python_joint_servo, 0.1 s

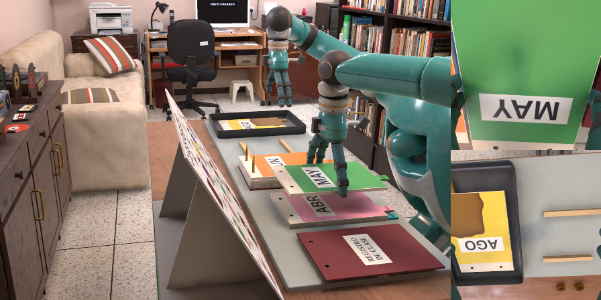R joints 117 100 -59 121 117 -104 -31, 394 -311 140, -1 0 -100, 10 100 -1, 126, tips 0 -91 135, 12 90 136, -12 91 136. L joints 135 73 -87 113 -68 87 152, 460 159 84, 0 -1 -100, 10 100 -1, 126, tips 0 82 141, 12 -80 143, -12 -80 142. Torso joints 358. Base. Camera 932 1011 488, -26 -90 -34, -96 27 0
right.servo_j([2.034, 1.744, -1.023, 2.109, 2.036, -1.818, -0.541])
right.gripper.move(0.126)
right.move_thumb(0.000, -0.091, 0.135)
right.move_index(0.012, 0.090, 0.136)
right.move_middle(-0.012, 0.091, 0.136)
left.servo_j([2.349, 1.268, -1.520, 1.972, -1.193, 1.517, 2.659])
left.gripper.move(0.126)
left.move_thumb(0.000, 0.082, 0.141)
left.move_index(0.012, -0.080, 0.143)
left.move_middle(-0.012, -0.080, 0.142)
torso.move(0.358)
base.move(0.000, 0.000, 0.000)

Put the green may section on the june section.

right.servo_j([2.032, 1.745, -1.024, 2.110, 2.034, -1.815, -0.542])
left.servo_j([2.411, 1.154, -1.526, 1.961, -1.151, 1.503, 2.765])
left.move_thumb(0.000, 0.075, 0.144)
left.move_index(0.012, -0.076, 0.144)
left.move_middle(-0.012, -0.075, 0.145)
